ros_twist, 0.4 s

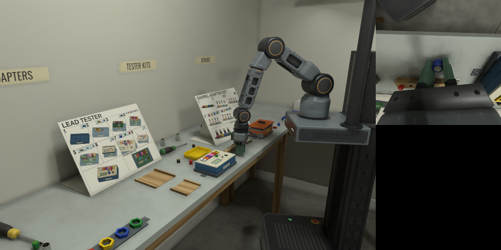R 424 129 23, -1 0 -100, 25 97 0, 21. Base. Camera 479 1469 540, 15 -95 -28, -99 -16 -1

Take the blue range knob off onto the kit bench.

twist: {linear: {x: 0.000, y: 0.000, z: -0.013}, angular: {x: 0.00, y: 0.00, z: 0.00}}
gripper: {position: 0.000}
cmd_vel: {linear: {x: 0.000, y: 0.000}, angular: {z: 0.000}}
